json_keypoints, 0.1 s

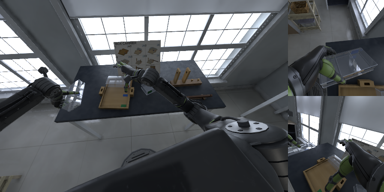R 528 -28 265, 30 53 -79, 90 12 42, 96, tips 15 -35 107, 21 129 108, 3 129 109, -13 130 106, -30 124 84. L 579 295 172, 46 -34 -82, -2 -93 37, 93, tips 15 11 123, 21 -96 126, 4 -96 126, -13 -96 122, -26 -106 101. Base. Camera 93 -24 660, 56 -20 -81, -34 -94 0
{"right": {"points": [491.4, -91.2, 360.3, 475.6, -34.9, 240.5, 579.6, -20.5, 289.7], "thumb": [15.3, -35.3, 107.0], "index": [21.3, 128.8, 108.2], "middle": [3.5, 129.0, 108.8], "ring": [-12.7, 129.7, 105.6], "little": [-30.4, 124.0, 84.3]}, "left": {"points": [523.6, 335.6, 270.1, 577.5, 242.7, 192.4, 580.1, 347.3, 150.8], "thumb": [15.3, 11.3, 123.3], "index": [20.7, -96.2, 125.7], "middle": [3.7, -96.4, 125.7], "ring": [-12.5, -96.3, 121.6], "little": [-26.3, -105.9, 101.0]}, "base": [0.0, 0.0, 0.000]}

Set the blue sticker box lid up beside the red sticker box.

{"right": {"points": [478.8, -90.7, 378.4, 466.9, -31.7, 259.5, 566.3, -11.9, 316.0], "thumb": [15.3, -35.1, 107.1], "index": [21.2, 128.8, 108.1], "middle": [3.5, 129.0, 108.7], "ring": [-12.6, 129.7, 105.6], "little": [-30.5, 124.1, 84.3]}, "left": {"points": [510.9, 333.1, 294.7, 559.6, 234.0, 227.2, 562.3, 317.0, 177.0], "thumb": [11.3, -23.7, 127.3], "index": [20.2, -76.9, 126.7], "middle": [4.1, -85.5, 125.5], "ring": [-12.0, -89.8, 122.2], "little": [-26.4, -104.9, 101.0]}}
